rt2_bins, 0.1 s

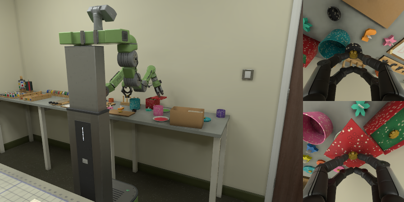R 658 -186 159, 24 -29 -93, 76 65 -1, 21, tips 18 -19 146, 18 18 146, -18 7 142, -18 -6 142. L 558 125 159, 33 16 -93, -45 89 0, 18, tips 18 17 146, 18 -18 146, -18 -5 142, -18 5 141. Base. Camera -1122 -977 544, 87 43 -22, 45 -89 0

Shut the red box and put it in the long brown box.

0 128 128 128 128 128 128 244 128 128 128 128 128 128 128 128 128 128 128 128 128 128 128 128 128 128 247 128 128 128 128 128 128 128 128 128 128 128 128 126 142 128
